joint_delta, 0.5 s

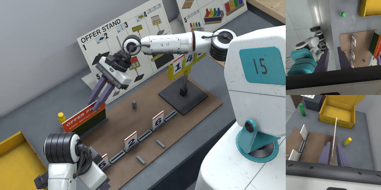R joints 97 12 -100 56 -48 53 -55, 618 83 162, 12 69 -72, 99 -9 8, 22. L joints 123 73 -86 112 -55 109 -44, 330 295 287, -2 -24 -97, 100 -8 0, 30. Torso joints 353. Base. Camera -25 497 1146, 43 -45 -78, -73 -68 -1

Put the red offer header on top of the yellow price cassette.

R515504504506501510511478 L500500500501500500500500
